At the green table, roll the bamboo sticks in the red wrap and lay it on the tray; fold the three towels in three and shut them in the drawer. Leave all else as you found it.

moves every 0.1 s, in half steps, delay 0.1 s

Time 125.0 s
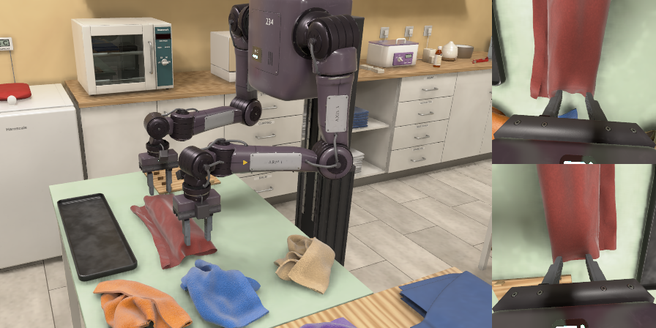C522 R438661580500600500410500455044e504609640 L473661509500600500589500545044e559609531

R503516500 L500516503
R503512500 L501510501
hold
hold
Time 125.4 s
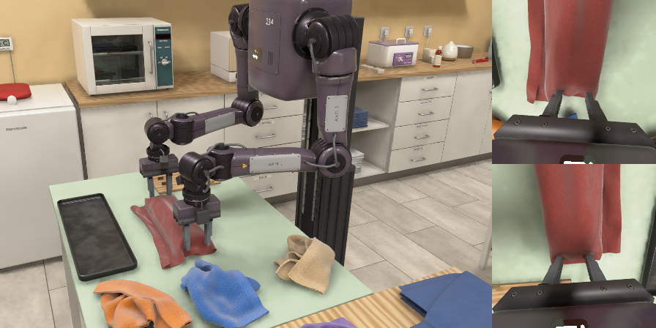C522 R438664580500600500410500455044e505609639 L473664509500600500589500545044e559609533

R501500501 L500500500
R501504501 L501506501
R503510500 L501512501
R503514500 L501514501
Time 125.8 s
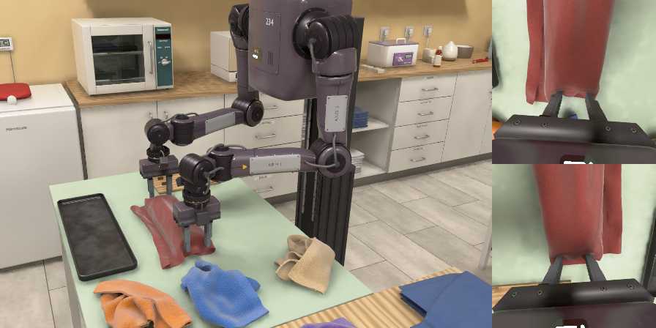C522 R438665580500600500410500455044e505609639 L473665509500600500589500545044e558609533

R503514500 L500512503
R501508499 L499508504
R503502497 L499502507
R504500496 L499500507
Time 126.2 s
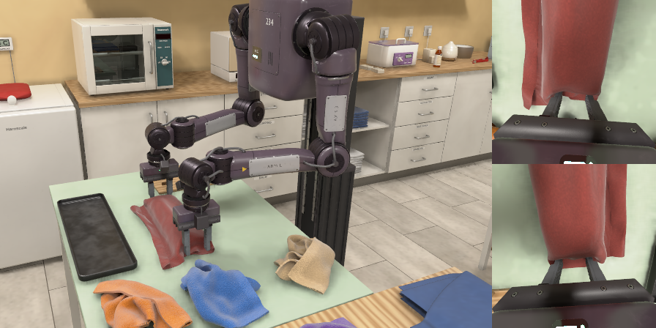C522 R438668580500600500410500455044e506609638 L473668510500600500589500545044e558609534

R505500494 L499500507
R504500493 L499500507
R503502494 L499500507
R504502496 L497500509
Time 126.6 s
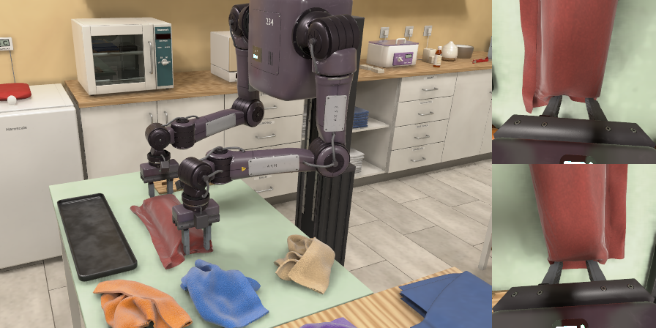C522 R438668579500600500410500456044e506609637 L473668511500600500589500545044e558609534

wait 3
R507502493 L497500509
R508500491 L497500511
R508496491 L496496513
R507492490 L496490513
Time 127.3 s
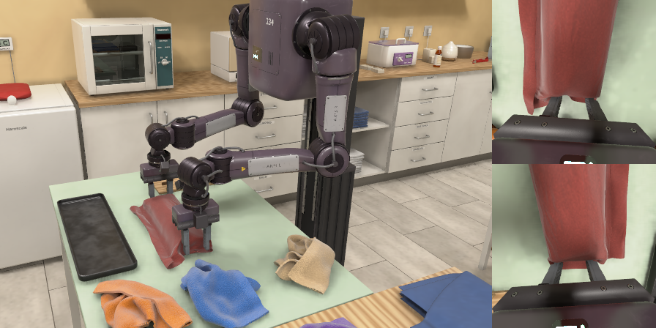C522 R438668579500600500410500456044e505609638 L473668511500600500589500545044e558609534

R505488491 L497486511
R507486493 L497484511
R508480491 L497480511
R508474491 L497474511
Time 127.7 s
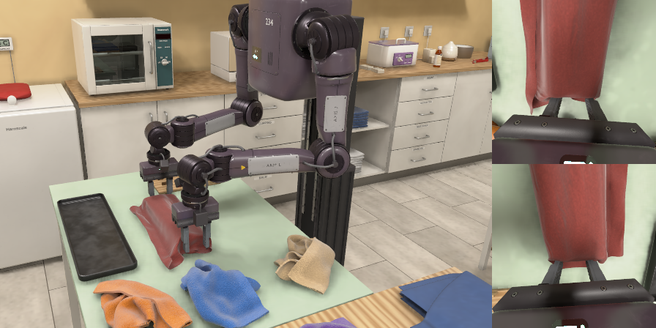C522 R438666579500600501410501456044e505609638 L472666511500600500589500545044e558609533

R508472491 L497470511
R507470490 L496470510
R507470490 L497472511
R505470491 L497472511
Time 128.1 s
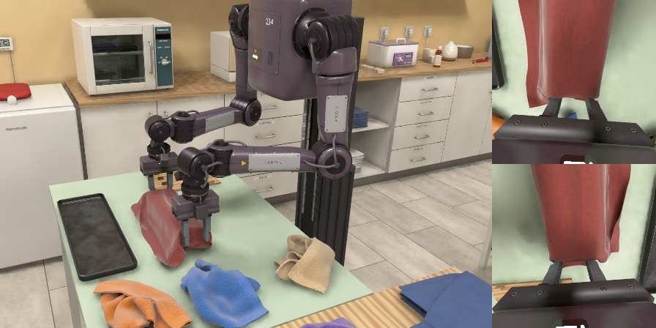C522 R439661579500600501410500456044e503609640 L472661511500600499589500545044e559609530

R507470493 L497472511
R505470491 L497470511e492500482
R505470491 L497470511e491500480
R507472490 L497472509e493498487
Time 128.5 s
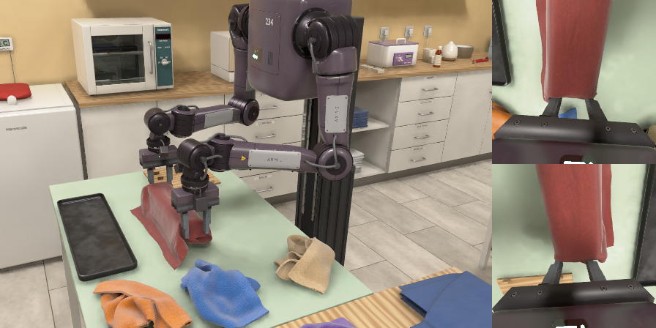C522 R438656579500600501410500456044e501609641 L472656511500600499589500545044e559609526

R508482491 L499482510e494498497
Le494500503
L497496511
hold
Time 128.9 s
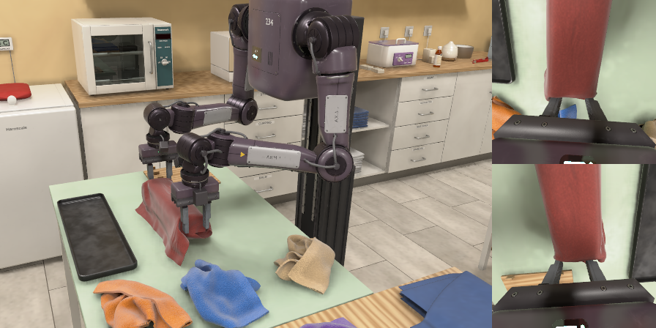C522 R438652579500600501410500456044e500609642 L472652511500600500589500545044e558608524

hold
hold
hold
hold
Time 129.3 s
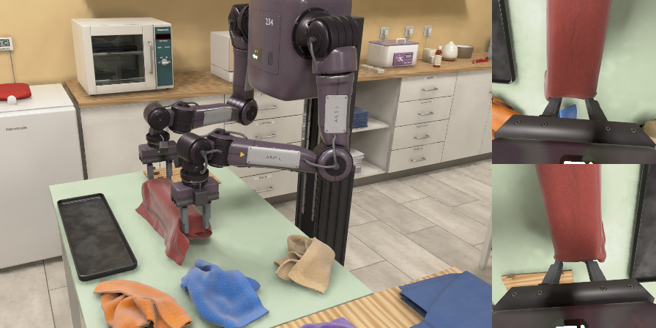C522 R438652579500600501410500456044e500609642 L472652511500600500589500545044e558608524

hold
hold
hold
hold
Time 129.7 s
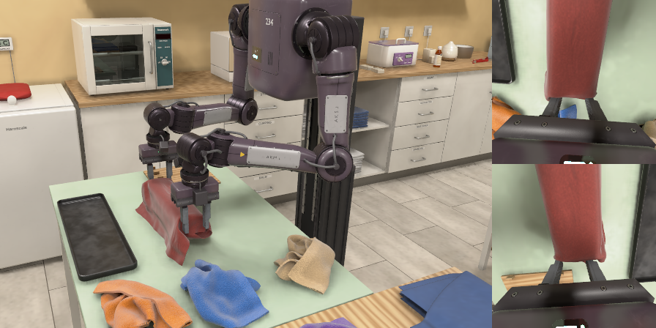C522 R438652579500600501410500456044e500609642 L472652511500600500589500545044e558608524

R497494489 L489494509
R487492488 L478492506
R483492486 L472494506
R480494486 L470494505
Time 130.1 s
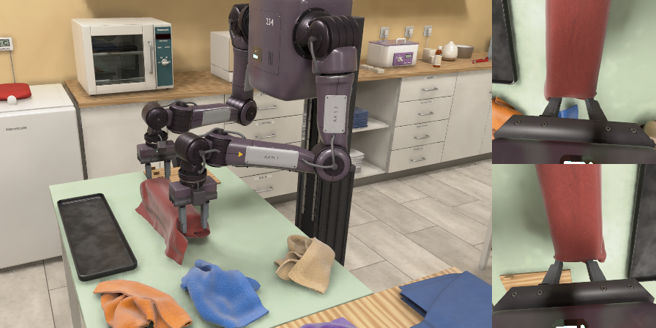C522 R437652579500600501410500456044e499609641 L470652511500600500589500545044e556608524

R471494487 L461494507500502503500
R460494487497498503500 L451494506
R453496486 L444494504500502503500
R451496484496498502500 L441496504
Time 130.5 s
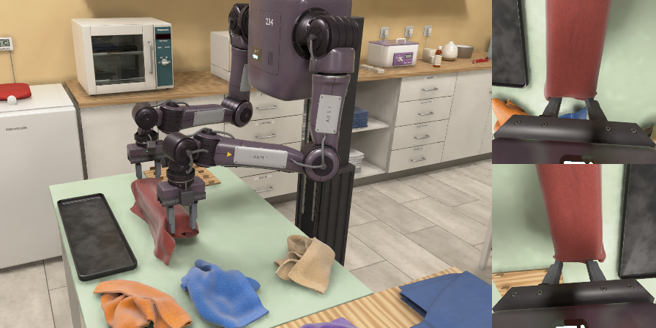C522 R429652577499600501410500456044e495609636 L463652510500600499589500545044e549608524

R451494484496498502500 L442496506502502504500
R451494484497498503500 L444494504500502506500
R453494486497498503500 L444494504
R453494486497498503500 L444494504
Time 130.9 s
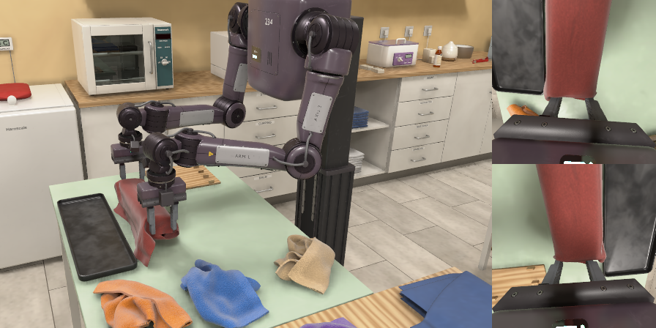C522 R417652576498600500410498456044e489608630 L450652508499600498589502545044e538607525

R451496484497498503500 L444494504502502504500
R451496484 L444494504500502506500
R453494486497498503500 L444494504
R456494486496498504500 L444494504499502504500
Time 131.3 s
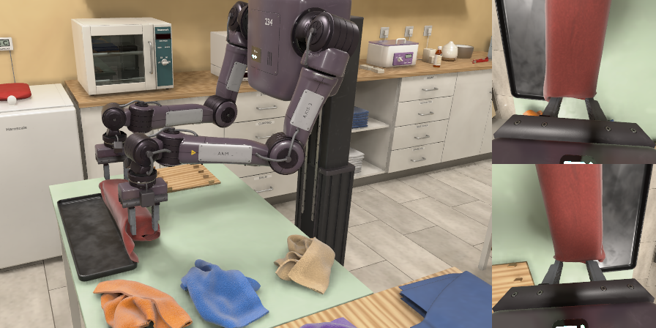C522 R405652575497600499410497456044e482605624 L439652507497600498589504545044e527604526

R467496483 L456494503
R480498481 L472496501
R485498481 L476498499
R488498481 L477498501
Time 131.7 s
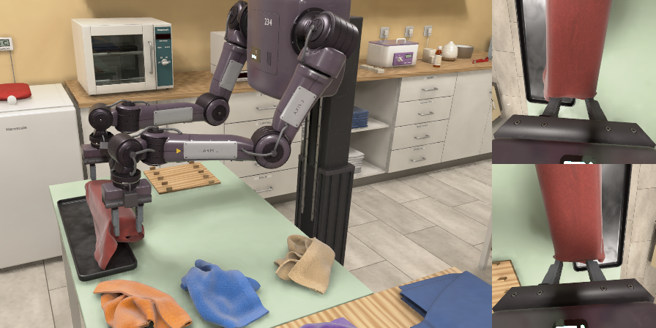C522 R396652573495600498410495456044e477602620 L430652505496600497589505545044e519600527

R485498481 L477498501
R485498481 L477500501
R488502481 L479502499
R490506482 L482504502
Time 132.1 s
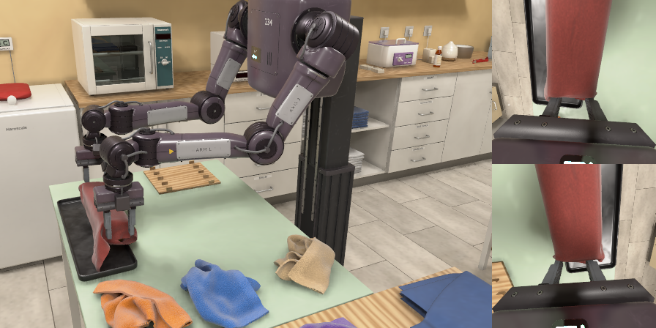C522 R391653571495600499410495456044e473600617 L425653503496600497589505545044e514597527

R492508485 L482506502
R491506483 L482508502
R491508483 L483506500
R491508483 L483506503
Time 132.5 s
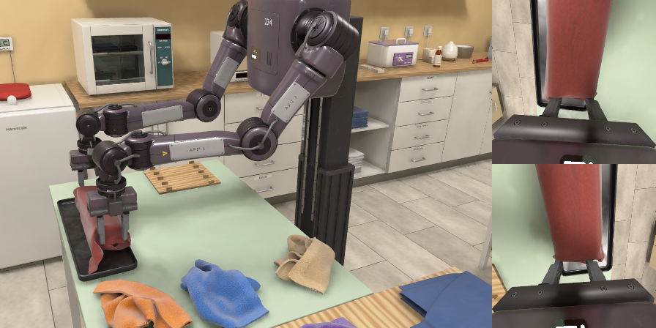C522 R388656569495600498410495456044e470598614 L422656501496600497589505545044e510595527

R491508483 L482508502
R491508483 L482508502
R491508483 L482506502
R492508485 L484506502
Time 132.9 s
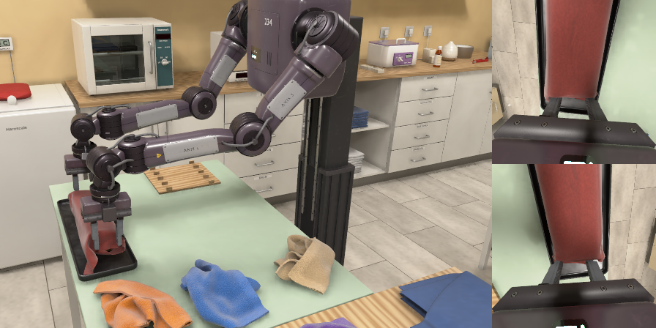C522 R385659567495600498410495456044e467595612 L418659499496600497589505545044e506591526

R498508487 L489506506501502501500
R503508489499498499500 L495508509
R504510490 L496508510503502500500
R505512491 L497508509503500500497
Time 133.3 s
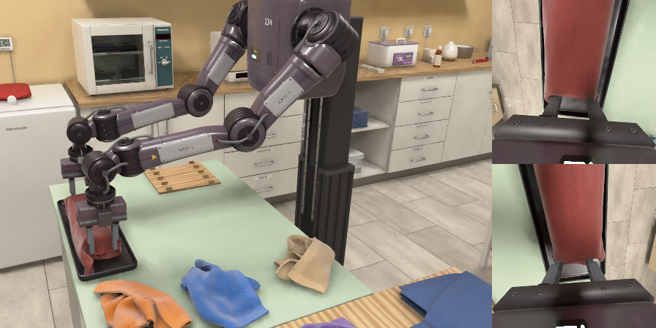C522 R382661566495600498410495456044e464592610 L416661498496600497589505545044e503589525

R504512490499500499500 L496510507503500500490
R504512490500500497500e487480479 L496508507503500500490
R505508491 L497504509501500501490
L497500509501498501508
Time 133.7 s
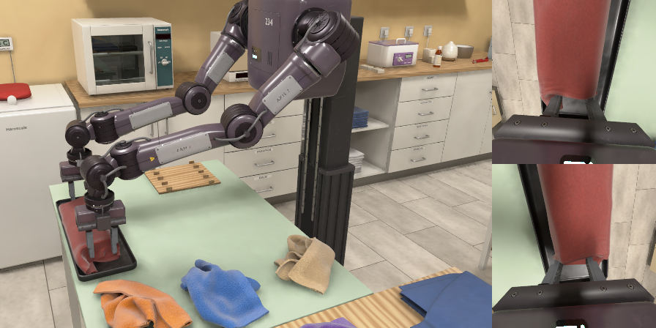C522 R382663566497600499411497455044e462590608 L416664498497600498590503544036e501586525

hold
hold
hold
hold
R507504493 L499500510
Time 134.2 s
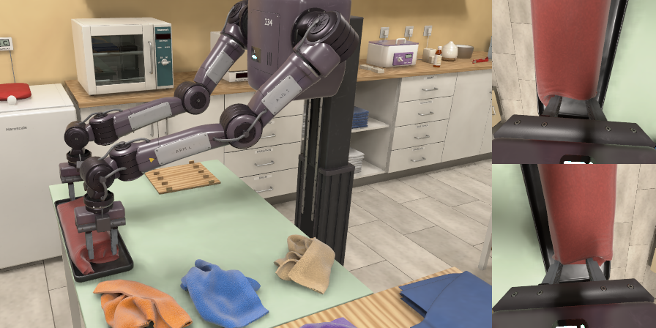C522 R382664566497600499411497455044e462590608 L415664498497600498590503544044e501586525

R507508493 L499504510
R507510493 L499506510
R507512493 L499506510
L499504510
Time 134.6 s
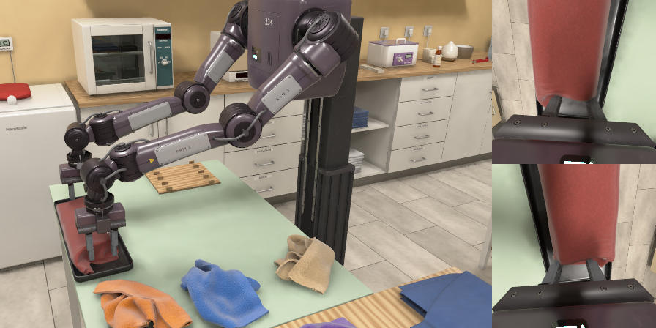C522 R382665566497600499411497455044e462590607 L415666498497600498590503544044e500586525

L499500510500500500500
hold
hold
R506500497 L502496507
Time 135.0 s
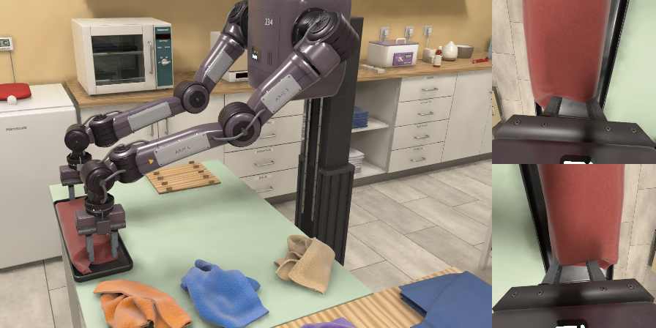C522 R382666566497600499411497455044e462590607 L415666498498600498590503544044e500585524

R504500498 L503496503
R503498503 L504496498
R500498506 L507496496
R499498510 L508496494
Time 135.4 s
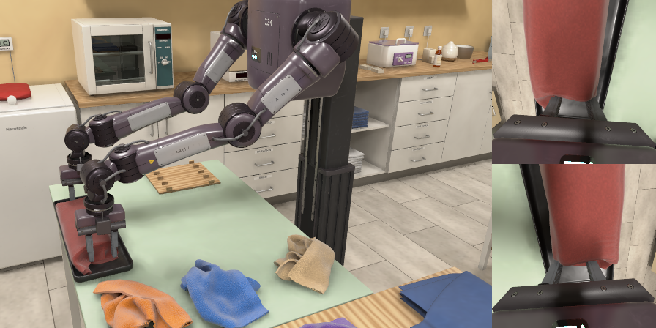C522 R382666566497600498411497455044e462590607 L415666498497600498590503544044e500586524

R499494510 L510494493
R499482513 L511484491
R498474514 L511474488
R498470514 L511468486e500500497
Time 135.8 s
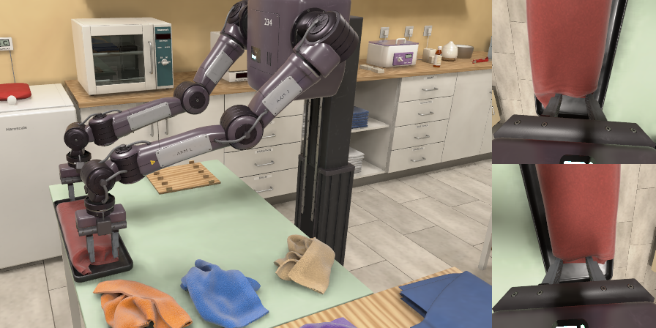C522 R381665568497600498411497455044e462591609 L416665496497600498590503544044e502587524

R496468516 L512468484e500500497
R496460518500500503500 L514460485499500501500e510508495
R499452521499500504500 L517452485497500503500e518514492
R502446521497500503500 L519448485499500504500e520514491
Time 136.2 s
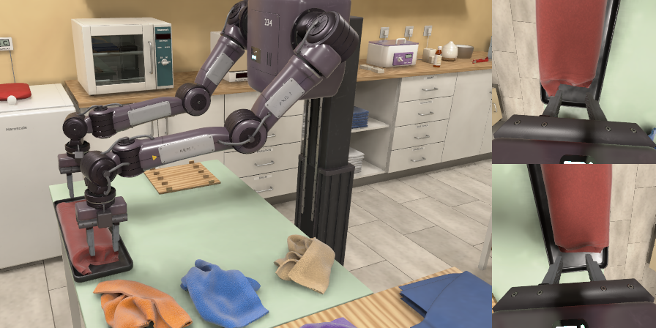C522 R379658571496600498411496455044e463593611 L418658493497600498589504544044e505590524

R501450520497500503500 L518450487499500504500e515510490
R499470513 L511470491e505502494
Le494494497
R501500501
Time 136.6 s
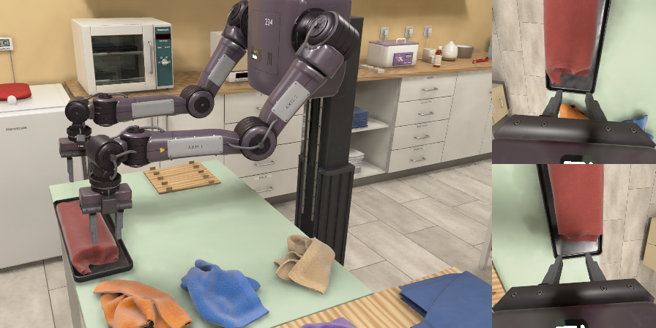C522 R379648575494600496411493455044e465595615 L421648490494600497589507544044e509593522

L501498501
R504496501500500500506 L506494500499498501506
R516484504499506504500 L515480492499494504500
R527474506496510507500 L527466487499490507500
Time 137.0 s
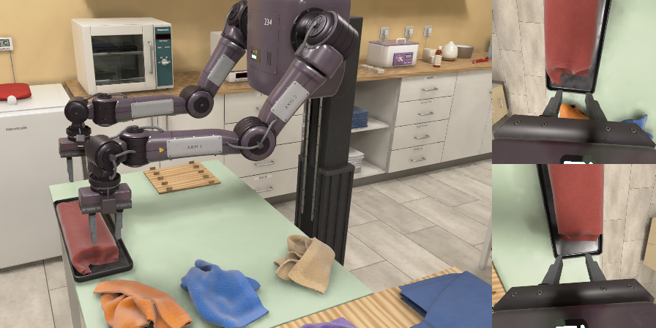C522 R379648575494600497411493455044e465595615 L421648490494600497589507545044e510594522

R531470508495510509500 L532460484497490509500
R536472506495510509500 L532460481497488509500
R548480499496510504500 L533470476499480510500
R561488491497508503500 L535480475502474510500
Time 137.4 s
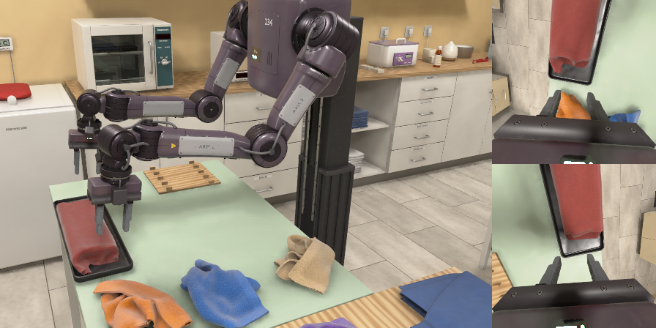C522 R385642577487599494408486463050e472600619 L427640487488599494585513552050e517598521

R569492488496508504500 L536486474503472508500
R572492488496508504500 L537484472503470508500
R570492490497506503500 L539484471503470508500
R570492490497506503500 L537484472503470508500
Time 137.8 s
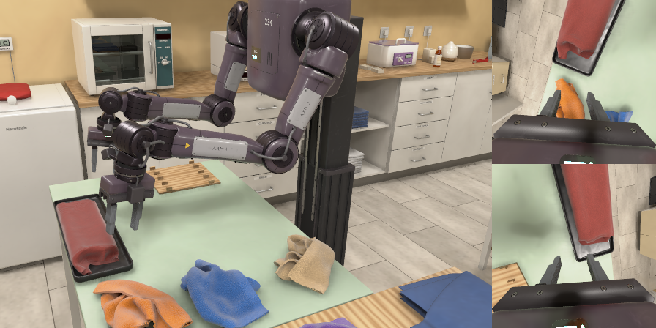C522 R399640574484598492407482469050e482605626 L435636481482598493571518569050e524601520

R570492490496508504500 L536484474502470510500
R569492491496508504500 L536484474502472510500
R570492490497508503500 L536484474503472508500
R570492490496506502500 L537484472503470508500
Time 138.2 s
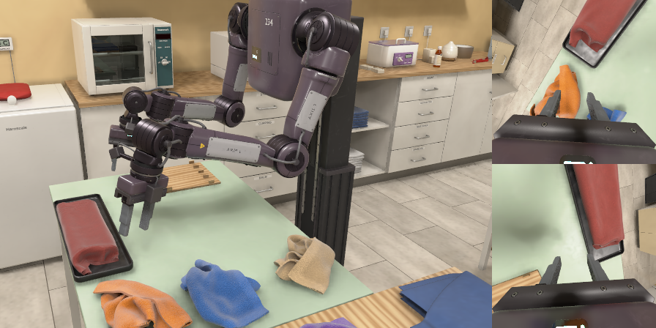C522 R415639572480597490406478475050e490608635 L443633474477597490552521583050e530604520

R569494491494506503500e504498540 L537484472502470510500
R565494490497506503500e494496541 L535484475503474508500
R541496495499504501500e495496523 L521490484502484504500
Re500500503
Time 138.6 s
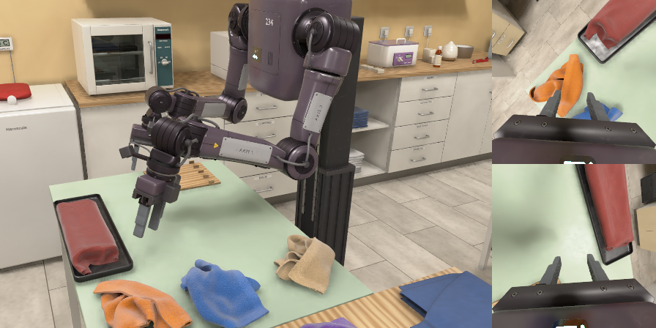C522 R430637569477597488405475481050e491608645 L450630468472595487531522593050e535605519

hold
L500498503
hold
hold
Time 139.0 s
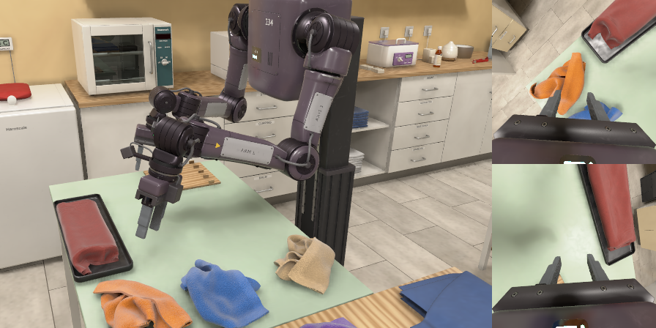C522 R431637569477597488405475481050e491608646 L451630467473595486529522593050e535605519

R503496503
L503498503
hold
hold
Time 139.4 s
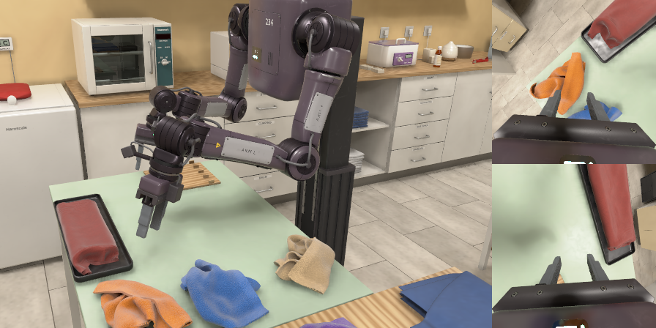C522 R431637569477597488405475481050e491608646 L451629467473595486529522593050e535605519

B500501500
B499508500
R501498501 B498521500
L506500497 B496535500
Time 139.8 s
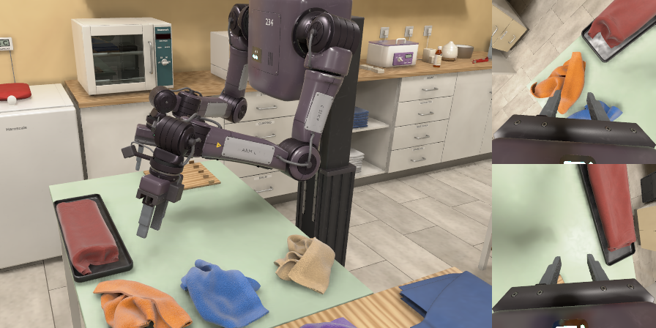C522 R432637568477597488405475481050e492608645 L452629466473595486529522593050e536605518

B495545501
B494549501
B495548501
B496541501
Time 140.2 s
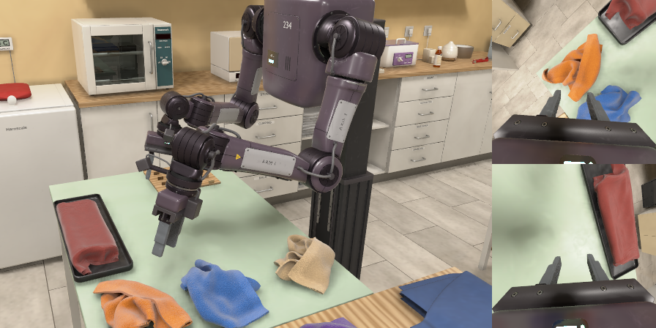C522 R444637550477597488405475481050e501607629 L464630448473595486528522593050e546605503

B497529500
B498514500
hold
hold
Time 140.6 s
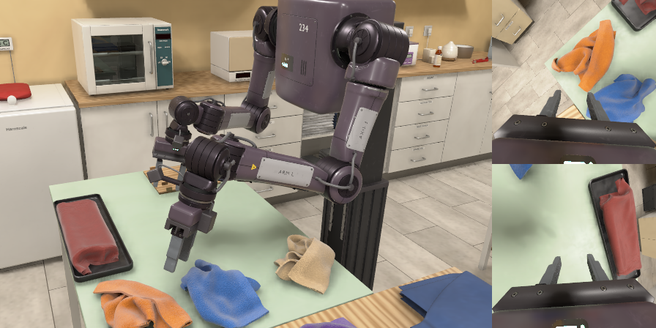C522 R449637540477597488405475481050e510608617 L470630438473595486528521593050e554605491

hold
hold
hold
hold
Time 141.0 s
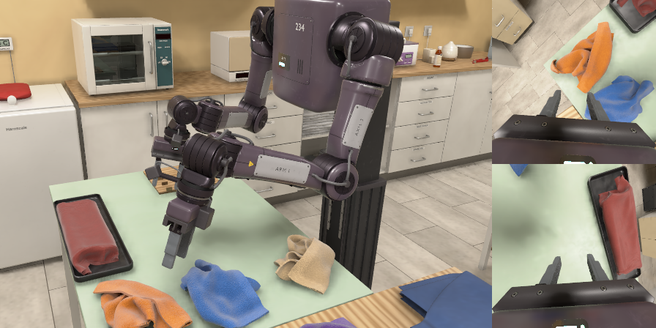C522 R449637542477597488405475481050e509608618 L469629440473595486528522593050e553605491

hold
hold
hold
R501504501 L501504501
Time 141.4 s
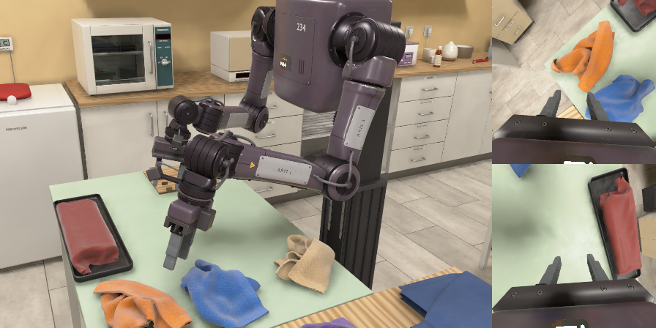C522 R449637541477597488405475481050e509608618 L470629440473595486528522593050e554605491

R503518500e501518496 L501518501e496518502
R501534501e498536496 L501534501e496534499
R501544501e501544496 L501544501e496542502
R501542501e503542494 L500542500e496540502
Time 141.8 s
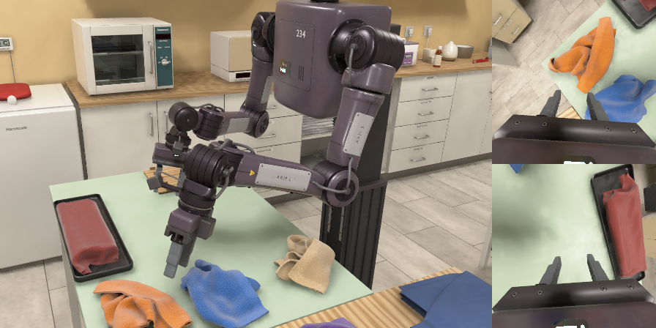C522 R449643541477597488405475481050e509611618 L470635440473595486528522593050e553609492

R501536501e498540496 L501536501e497540497
R501522501e493532496 L503520503e498530493
R501506501
hold
